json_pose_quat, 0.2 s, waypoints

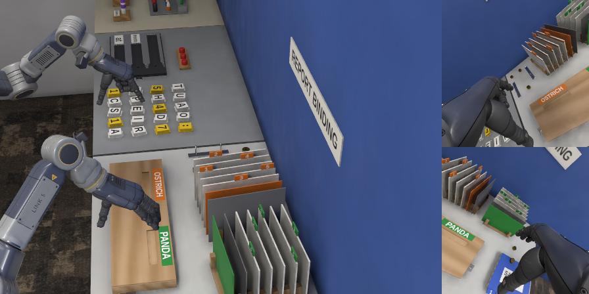R 540 -201 1139, 0 0 -100, 100 0 0, 96, tips 15 -12 123, 21 106 124, 4 106 125, -13 107 122, -28 104 102. L 528 303 1145, 0 0 -100, -100 0 0, 72, tips 15 12 123, 16 -105 124, 6 -44 75, -10 -40 66, -22 -39 59. Base. Camera 611 -1337 2135, 10 81 -58, 99 -12 0
{"right": {"position": [0.540, -0.201, 1.139], "rotation": [0.001, -0.707, -0.707, 0.002], "gripper": 0.096, "thumb": [0.015, -0.012, 0.123], "index": [0.021, 0.106, 0.124], "middle": [0.004, 0.106, 0.125], "ring": [-0.013, 0.107, 0.122], "little": [-0.028, 0.104, 0.102]}, "left": {"position": [0.528, 0.303, 1.145], "rotation": [0.002, 0.707, -0.707, -0.001], "gripper": 0.072, "thumb": [0.015, 0.012, 0.123], "index": [0.016, -0.105, 0.124], "middle": [0.006, -0.044, 0.075], "ring": [-0.010, -0.040, 0.066], "little": [-0.022, -0.039, 0.059]}, "base": [0.000, 0.000, 0.000]}

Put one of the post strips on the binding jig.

{"right": {"position": [0.539, -0.202, 1.139], "rotation": [0.001, -0.707, -0.707, 0.001]}, "left": {"position": [0.527, 0.303, 1.145], "index": [0.016, -0.106, 0.124], "little": [-0.021, -0.039, 0.059]}, "base": [0.047, 0.019, -0.078]}
